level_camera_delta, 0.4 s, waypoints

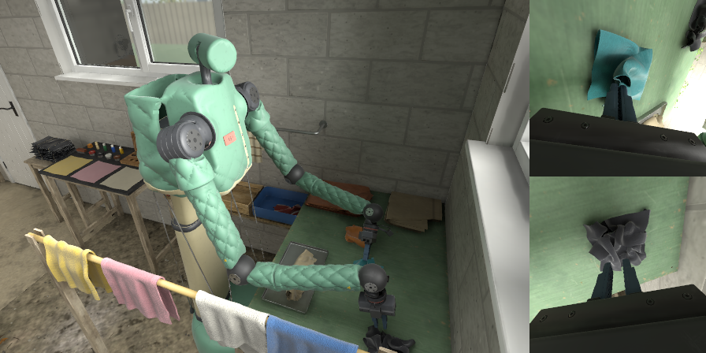R 338 1036 672, 21 97 -13, 90 -24 -37, 18. L 398 1123 1056, -23 78 -58, -45 -62 -65, 3. Base. Camera 1974, -3 53 85, 100 6 0

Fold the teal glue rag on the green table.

R500500500 L513511497498500501501 B500500500
